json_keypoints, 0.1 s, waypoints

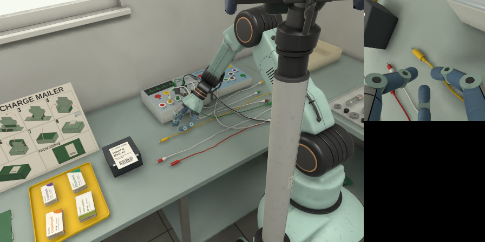R 479 157 57, 1 71 -71, 0 -71 -71, 23, tips 0 -19 147, 17 10 147, -17 10 147. Base. Camera -253 528 785, 67 -36 -65, -52 -85 -6
{"arm": {"points": [477.9, 72.0, 142.4, 479.0, 171.9, 72.6, 478.8, 141.6, 42.4], "thumb": [0.0, -19.3, 146.7], "index": [16.7, 9.5, 146.6], "middle": [-17.1, 9.7, 146.8]}, "base": [0.0, 0.0, 0.000]}

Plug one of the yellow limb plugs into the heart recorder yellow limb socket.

{"arm": {"points": [480.5, 95.0, 133.1, 480.7, 191.2, 59.4, 480.6, 166.9, 35.5], "thumb": [0.0, -16.8, 145.7], "index": [13.7, 8.0, 145.1], "middle": [-13.6, 7.7, 145.3]}, "base": [0.2, 0.2, 0.000]}
